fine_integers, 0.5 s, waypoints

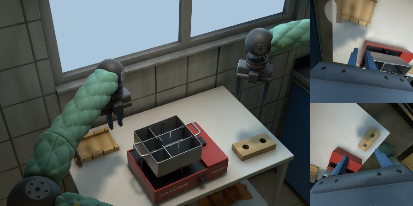R 705 -69 1063, 0 0 -100, -61 -79 0, 80. L 770 402 1023, 0 0 -100, 13 -99 0, 22. Camera -254 630 1985, 72 -26 -64, -35 -94 -1
70471,-6862,106271,29756,-10068,-23,7961,77035,40154,102251,31342,2031,-71,2206

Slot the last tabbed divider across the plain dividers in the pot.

70451,-6870,106268,29751,-10065,-24,7961,87236,52117,97049,31442,1773,-19,2206
